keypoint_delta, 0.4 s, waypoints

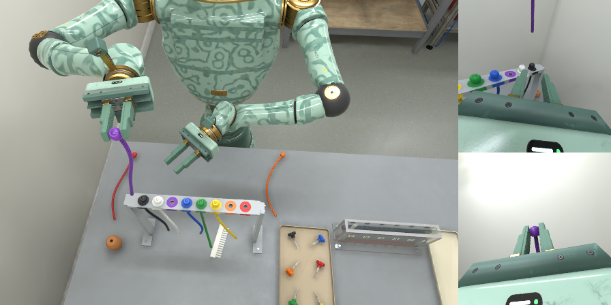R -182 400 277, 17 -26 -95, -98 0 -17, 18. L -155 739 399, -71 13 -69, -70 1 71, 30. Base. Camera 1109, 0 86 51, 100 0 0

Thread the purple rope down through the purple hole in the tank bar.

R504498497483499496519499502 L494497501493503512489503508 B500500500
